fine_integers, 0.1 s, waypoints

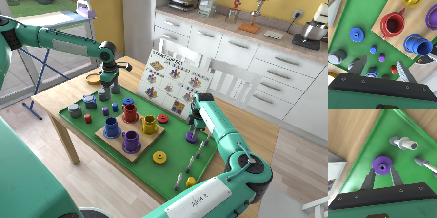R 719 -160 57, 0 0 -100, -70 -72 0, 40. L 573 259 173, 0 -1 -100, -90 -44 1, 82. Base. Camera 131 -329 721, 63 39 -67, 60 -80 10
71931,-16004,5653,29094,-11780,77,4001,57299,25859,17263,26560,-16548,112,8179,0,0,0

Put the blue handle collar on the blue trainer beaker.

71950,-16110,5579,29097,-11781,76,4001,55330,32744,16049,26746,-16352,128,8179,-6,64,-1
